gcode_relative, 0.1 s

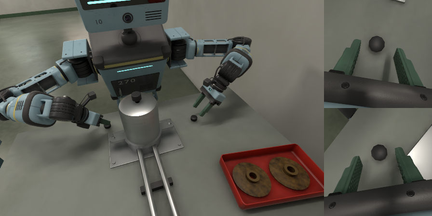R 334 -199 63, -45 37 -81, 64 77 0, 54. L 405 240 63, 0 -57 -82, -100 -1 0, 54. Base. Camera 908 -59 571, -73 18 -65, 28 96 -5

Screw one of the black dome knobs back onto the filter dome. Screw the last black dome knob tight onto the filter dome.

T1 G91 G1 X-4.5 Y4.1 Z-12.4
T2 G91 G1 X0.5 Y-5.8 Z-12.0
